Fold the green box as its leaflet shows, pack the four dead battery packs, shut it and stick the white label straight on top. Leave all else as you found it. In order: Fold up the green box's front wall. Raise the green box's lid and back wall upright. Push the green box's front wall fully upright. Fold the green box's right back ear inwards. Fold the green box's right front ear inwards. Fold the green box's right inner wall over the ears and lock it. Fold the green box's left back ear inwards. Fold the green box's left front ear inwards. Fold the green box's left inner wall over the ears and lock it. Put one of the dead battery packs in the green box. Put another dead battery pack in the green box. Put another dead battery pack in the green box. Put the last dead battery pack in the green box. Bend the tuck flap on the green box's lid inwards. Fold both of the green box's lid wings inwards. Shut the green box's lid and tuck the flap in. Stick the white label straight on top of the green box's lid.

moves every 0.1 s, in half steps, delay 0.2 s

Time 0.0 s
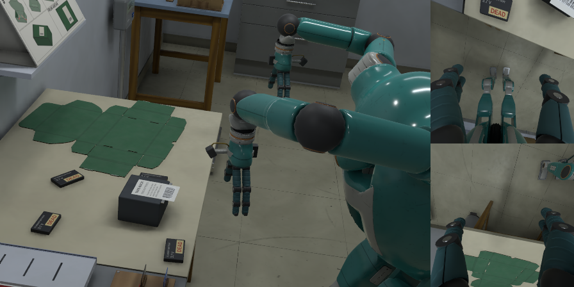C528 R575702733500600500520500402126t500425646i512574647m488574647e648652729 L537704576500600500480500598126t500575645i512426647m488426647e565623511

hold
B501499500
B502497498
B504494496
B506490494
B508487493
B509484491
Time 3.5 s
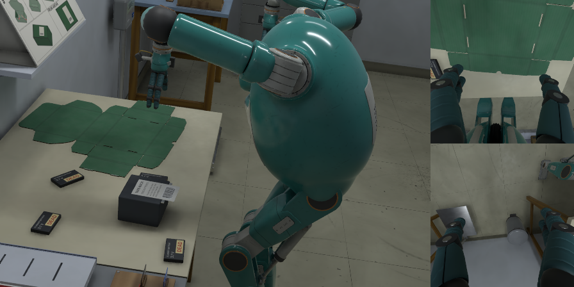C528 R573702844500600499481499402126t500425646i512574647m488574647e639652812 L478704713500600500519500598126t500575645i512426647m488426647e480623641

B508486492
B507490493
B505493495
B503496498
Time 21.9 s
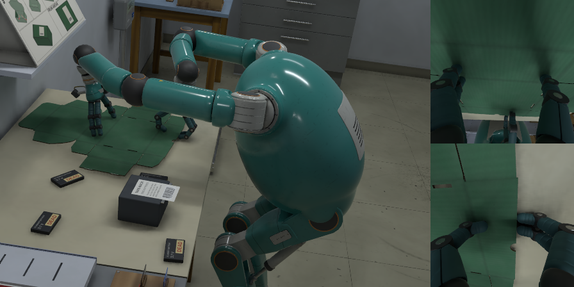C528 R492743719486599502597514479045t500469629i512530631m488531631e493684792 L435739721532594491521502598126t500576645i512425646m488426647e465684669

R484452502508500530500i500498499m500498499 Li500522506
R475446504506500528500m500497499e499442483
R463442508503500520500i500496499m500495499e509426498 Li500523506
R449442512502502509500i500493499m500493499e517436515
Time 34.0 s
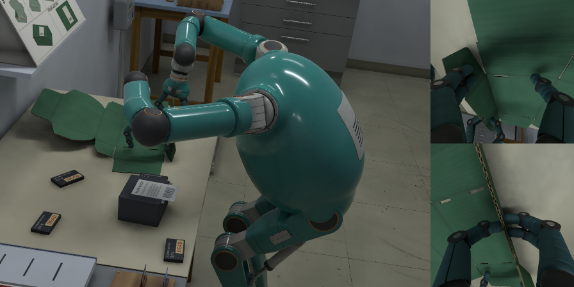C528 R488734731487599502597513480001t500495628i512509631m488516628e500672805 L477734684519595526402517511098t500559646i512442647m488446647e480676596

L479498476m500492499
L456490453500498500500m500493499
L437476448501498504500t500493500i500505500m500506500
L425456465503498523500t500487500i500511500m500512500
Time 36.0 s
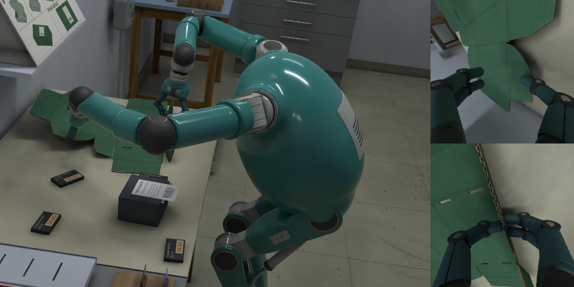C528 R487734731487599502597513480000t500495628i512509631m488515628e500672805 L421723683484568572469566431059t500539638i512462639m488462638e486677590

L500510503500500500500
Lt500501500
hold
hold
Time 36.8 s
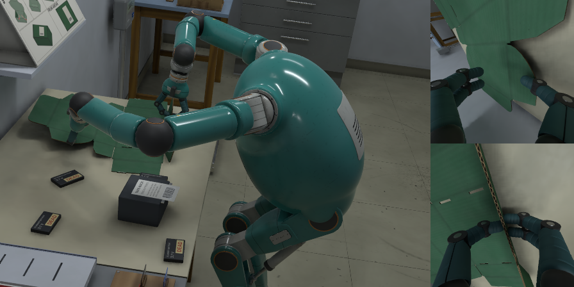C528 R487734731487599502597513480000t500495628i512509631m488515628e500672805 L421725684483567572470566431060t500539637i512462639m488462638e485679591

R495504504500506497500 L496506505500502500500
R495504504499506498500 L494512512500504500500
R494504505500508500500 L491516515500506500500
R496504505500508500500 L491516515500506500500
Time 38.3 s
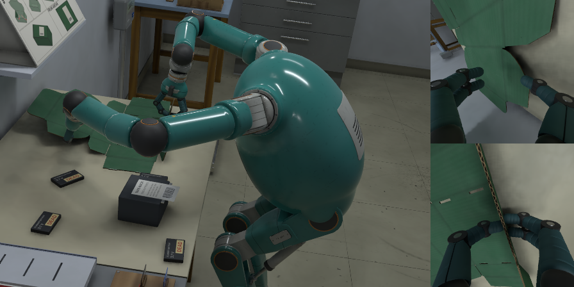C528 R486734732487599503595513473000t500495628i512509631m488515628e500672805 L418727688487567573466566433060t500539637i512462639m488462638e481682595

hold
hold
R500508503499506498500 L499490496
R498508504499510498500 L497480492
R498508504500512500500 L495490496
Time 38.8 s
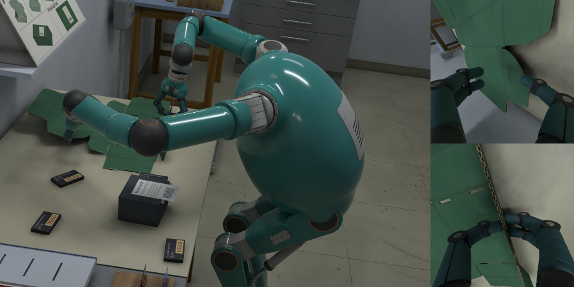C528 R486734732487599503595513472000t500495628i512509631m488515628e500672805 L418727687487567573466566433060t500539637i512462639m488462638e481682595

R498508504500514500500 L495508506
R499508506500514497500 L496518511500498497500
R499508506500512497500 L496516511
R500508503500508500500 L498510507
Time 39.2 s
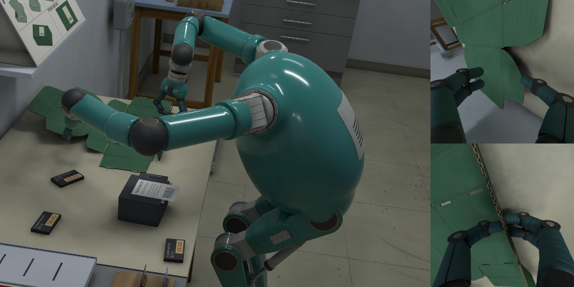C528 R486734732487599504593513465000t500495628i512509631m488515628e500672805 L417726688487567573466566433060t500539637i512462639m488462638e481682595

L500504503499500498500
L500500500
L498498501500500500500
hold
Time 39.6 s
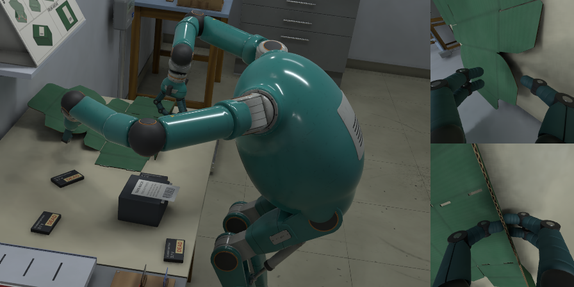C528 R486734733487599505591513461001t500495628i512509631m488516628e500672805 L417728689487567573468567433060t500539637i512462639m488462638e480683596

hold
Rt500506496i500493497m500494497 L508520501500492497500e507492492
Rt500499500i500499500m500499500 L516538505501486494500
Rt500498500i500501500m500501500 L515532519502490496500
Rt500497500i500503500m500503500 L508518537
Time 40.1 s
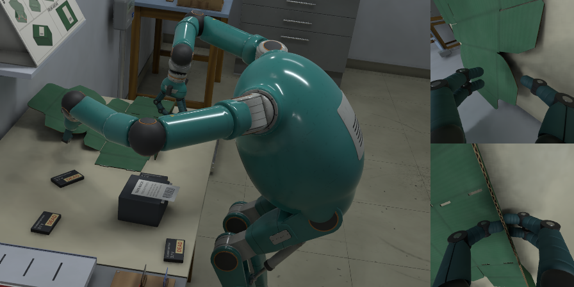C528 R486734733488599505591513461001t500494628i512509631m488516628e500672805 L418729689486567573470567432060t500539637i512462639m488462638e480682596

Rt500497500i500504500m500504500 L507508558
R500500500t500500501i500501500m500501500 L507500571
Rt500488502i500510500m500509501 L507498568
R499494498500494500500t500492501i500506500m500505502 L505496559
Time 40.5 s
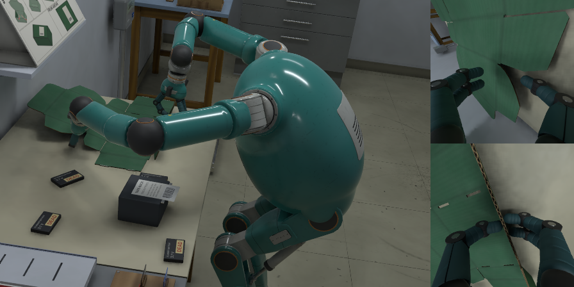C528 R486736733488599505591513461005t500492628i512511631m488518628e500673805 L420734697484567573474568432060t500539637i512462639m488462638e478683599

R498464497501468504500t500484500i500513500m500513504 L503496533
R498434494502448509500t500495499i500503499m500505501e513458507 L500498510
R498422494501470504500t500489500i500510500m500511506e511452501
R494426495496510495500t500487503i500515505m500512513e508460497
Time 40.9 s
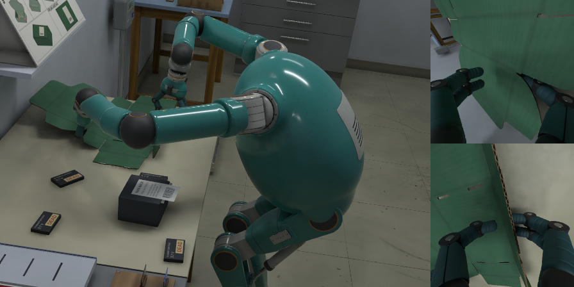C528 R486732733486599504594514470022t500482630i512518631m488525630e501671805 L421734709484567573474568432060t500539637i512462639m488462638e473683606

R486446495492544493500t500483511i500519515m500519514e504470495 Lt500499500
R482466496491564495500t500473515i500523514m500526510e501476492
R481476495490572497500t500472512i500528510m500529504
R482480493489572499500t500471507i500525504m500523502
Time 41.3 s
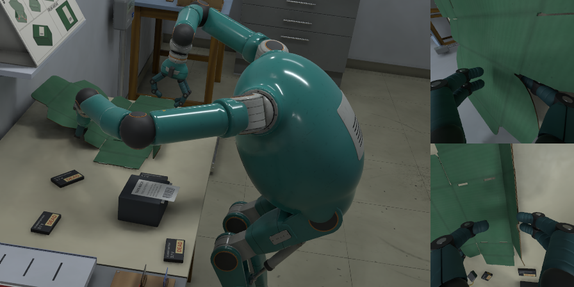C528 R484717732487599502594513468052t500467633i512534637m488540642e503662805 L421733709484567573474568432060t500539637i512462639m488462638e473683606

R480486493490572500500t500480503i500525501
R480498493490572503500t500487501i500515500m500508500
R478510491489572506500t500492499i500509499
R478518491490572507500t500494499e495496491
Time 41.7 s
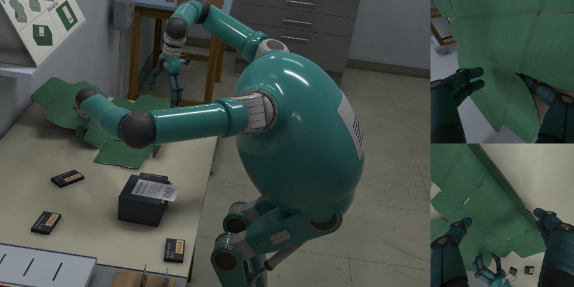C528 R480713730489599501564508423116t500434646i512565647m488570647e502659803 L421733709484567573474568432060t500539637i512462639m488462638e473683606

R477522490490572507500t500496499e494496489
R478526491490568510500
R482550493493550523500
R488572497498526534500
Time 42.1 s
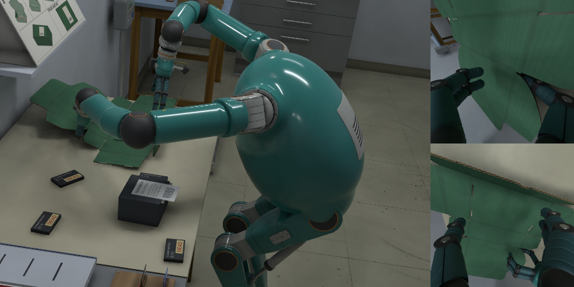C528 R475716728485599501513504401126t500425646i512573647m488574647e501658801 L421733709484567573474568432060t500539637i512462639m488462638e473683606

R492574499501510534500
R494568499502502532500
R497558500501500524500
R500548500502500516500e490526490
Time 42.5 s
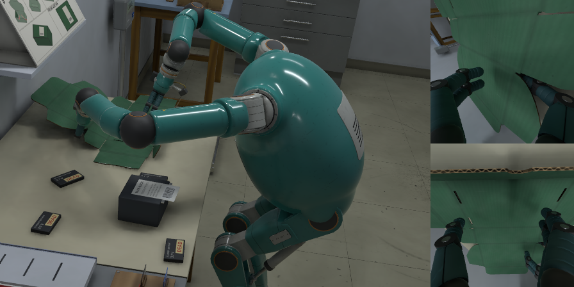C528 R471729728465594505488501401126t500425645i512574646m488574647e498664799 L421733709484567573474568432060t500539637i512462639m488462638e473683606

R500540500e492520493
R500532500500500503500e496516498
R501528502e496518498
Ri500498502e493512488
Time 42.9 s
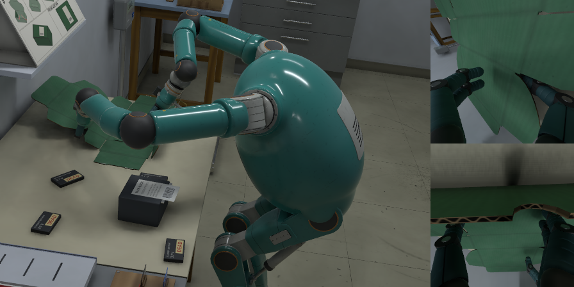C528 R471739727453588505488499401126t500425645i512575646m488574647e496670797 L421733709484567573474568432060t500539637i512462639m488462638e473683606

hold
Ri500497502
Rt500502501 L500500500500502503500
R500526503 L508492504499516516500
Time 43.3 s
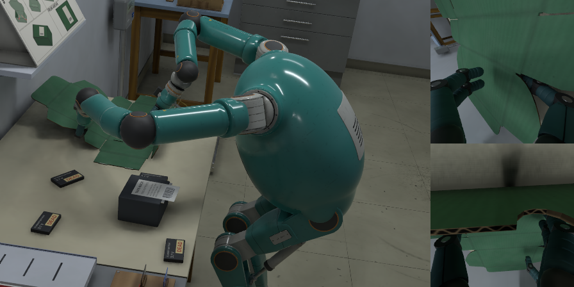C528 R471740727451587503488497401126t500424645i512575646m488574647e497671798 L421733709484567573474568432060t500539637i512462639m488462638e473683606

R500528503i500497501 L518482507499532531500
Rt500503501 L522478509499540538500
L525476509501542540500
Rt500503502i500496502 L530476500503544543500
